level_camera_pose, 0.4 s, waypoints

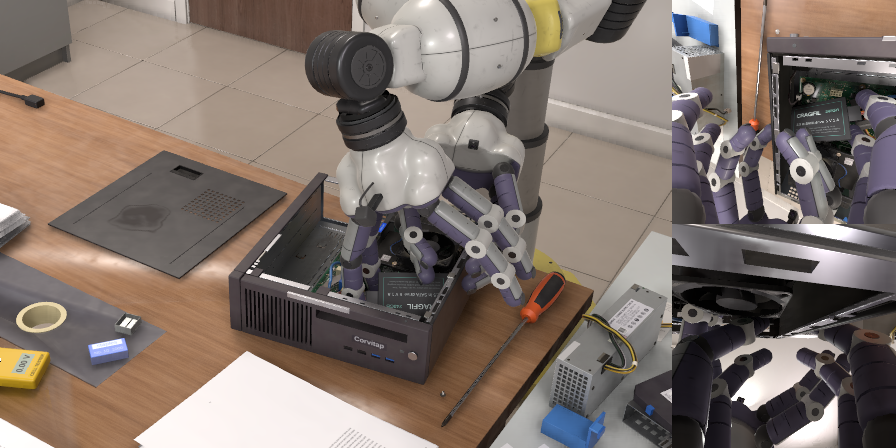R 177 827 1159, -21 50 -84, 98 5 -21, 37, tips 29 -33 234, 29 31 234, -29 32 234, -29 -32 234. L 158 841 1130, 39 92 -11, -84 40 37, 202, tips 30 115 235, 29 -115 234, -29 -115 235, -29 112 235. Camera 930, 1 55 84, 100 -2 0
R544707540479550416598505479037t500500500i500500500m500500500r500500500 L540710533539592489416540537202t500500500i500500500m500500500r500500500

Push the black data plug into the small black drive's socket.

R544707540479550416598505479039t500500501i500501500 L538710533537592490415538537201m500500499r500503499
